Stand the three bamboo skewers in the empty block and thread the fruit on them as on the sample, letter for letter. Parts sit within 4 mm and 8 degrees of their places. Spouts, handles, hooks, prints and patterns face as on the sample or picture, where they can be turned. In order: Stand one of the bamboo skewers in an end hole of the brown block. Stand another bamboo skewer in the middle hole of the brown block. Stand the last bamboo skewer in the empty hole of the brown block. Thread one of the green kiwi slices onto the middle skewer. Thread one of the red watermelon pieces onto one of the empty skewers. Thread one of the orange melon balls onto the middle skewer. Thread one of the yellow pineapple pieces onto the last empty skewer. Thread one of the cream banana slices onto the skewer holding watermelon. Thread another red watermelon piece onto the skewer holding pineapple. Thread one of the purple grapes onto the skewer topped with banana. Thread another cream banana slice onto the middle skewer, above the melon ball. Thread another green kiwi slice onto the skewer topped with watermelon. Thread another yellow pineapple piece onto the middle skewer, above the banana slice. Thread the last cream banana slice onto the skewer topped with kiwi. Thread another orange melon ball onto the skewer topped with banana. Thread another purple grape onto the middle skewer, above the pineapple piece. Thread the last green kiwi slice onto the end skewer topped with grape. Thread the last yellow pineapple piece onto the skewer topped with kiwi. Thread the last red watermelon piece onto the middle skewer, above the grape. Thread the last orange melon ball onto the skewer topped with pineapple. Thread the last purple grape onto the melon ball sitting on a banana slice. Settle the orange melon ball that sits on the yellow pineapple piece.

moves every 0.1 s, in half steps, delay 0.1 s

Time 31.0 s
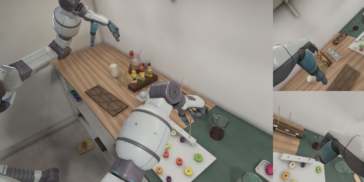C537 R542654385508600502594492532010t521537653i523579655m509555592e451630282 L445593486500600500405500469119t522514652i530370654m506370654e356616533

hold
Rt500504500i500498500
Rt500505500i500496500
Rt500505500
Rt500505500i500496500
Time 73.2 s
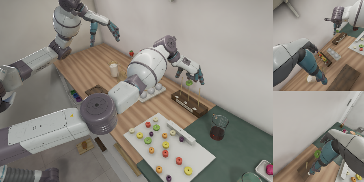C537 R555646452511595529584506447083t522488653i522629653m509555592e454610360 L445593486500600500405500469119t521514652i530370654m506370654e356616533

Rt499503501i500499501
R500500500500502500500t500507502i500495502
R500498500501504498500t500510502i500492502
R498498499501504498500t500511500i500491501
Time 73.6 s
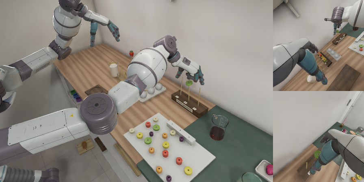C537 R555646452511595529584506446079t521491653i522626654m509555592e454610361 L445593486500600500405500469119t522514652i530370654m506370654e356616533

R498498499501504498500t500510500i500490501
R498498499501506498500i500490500
R500498500499506497500t500503499i500490500
R497496501500508496500t500505500i500490500
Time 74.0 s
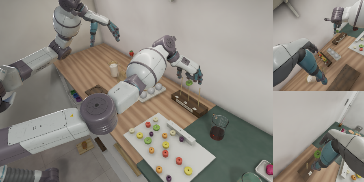C537 R554645452514595529582505443061t522502654i522613655m509555592e454610360 L445593486500600500405500469119t521514652i530370654m506370654e356616533

R497496501502508496500t500509500i500490500
R498496499502510496500t500510500i500489500
R498496499502510496500t500509500i500489500
R497496501502510496500t500509500i500489500
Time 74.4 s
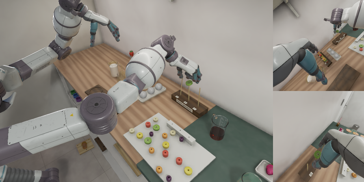C537 R554644452518594528579503438045t522511654i522600655m509555592e454610361 L445593486500600500405500469119t522514652i530370654m506370654e356616533

R498496499502512496500t500509500i501490500
R498496499502512496500t500509500i501489500
R496496500503510495500t500509500i501489500
R496496500503510495500t500510500i501489500e502492501
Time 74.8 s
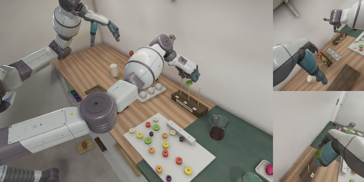C537 R554643452523593528573502432029t522522654i523587655m509555592e454610362 L445593486500600500405500469119t522514652i530370654m506370654e356616533

R498496499502512496500t500511500i501492500
R498494499502512496500t500511500i501494500
R497498501502510496500t500512500i501495500
R497498501502510496500t500503499i500495499
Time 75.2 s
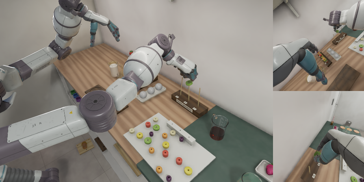C537 R554642451529591528567501426009t522536654i524576655m509555592e454608362 L445593486500600500405500469119t521514652i530370654m506370654e356616533

R497498501502510496500t501510497i502487497m500500498
R496496500500510496500t500502500i500499500m500500501
R498496499500510496500t500505499i500498499m500499500
R498496499502510496500t500511497i501492497m500500498e498490508
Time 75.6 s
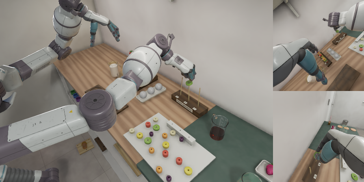C537 R553642451533590527563500422000t522542653i525570654m509554592e453608363 L445593486500600500405500469119t522514652i530370654m506370654e356616533

R498496499502510496500t499500501i499504501m500500501
R498496499502508496500t500502500i500499500m500501500e499486506
R500498500501506498500t500494502i499508502m500500502
R500498500501506498500t500497501
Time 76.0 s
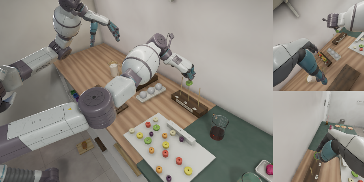C537 R553641451538589526557500418000t522545652i525570654m509555592e453606365 L445592486500600500405500469119t521514652i530370654m506370654e356616533

R497500501
R497498501501504498500
hold
R500508500
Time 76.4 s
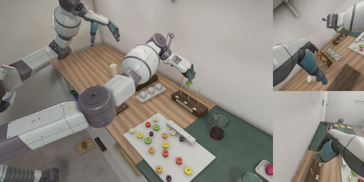C537 R553641451539589525555500416002t521542654i524574655m509554593e452606366 L445593486500600500405500469119t521514652i530370654m506370654e356616533

R500516500
R500520500
R500518500
R500514500500502500500
